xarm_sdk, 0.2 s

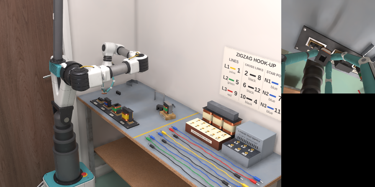R 363 102 898, -22 -17 -96, 5 -98 17, 22, tips 0 -31 200, 9 6 199, -9 6 199. Base. Camera -622 -1761 1837, 51 75 -42, 82 -57 0
arm.set_servo_cartesian([363.2, 102.2, 898.3, 170.1, 13.3, 0.6])
arm.set_gripper_position(109)
arm.move_thumb(0.0, -31.1, 200.4)
arm.move_index(9.3, 6.2, 199.5)
arm.move_middle(-8.5, 6.2, 199.3)
base.move(0.0, 0.0, 0.0)

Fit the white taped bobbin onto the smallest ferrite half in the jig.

arm.set_servo_cartesian([344.3, 119.1, 881.5, 170.6, 13.5, 0.9])
arm.set_gripper_position(37)
arm.move_thumb(0.0, -22.4, 198.6)
arm.move_index(5.0, -1.0, 197.0)
arm.move_middle(-5.0, 0.0, 197.2)
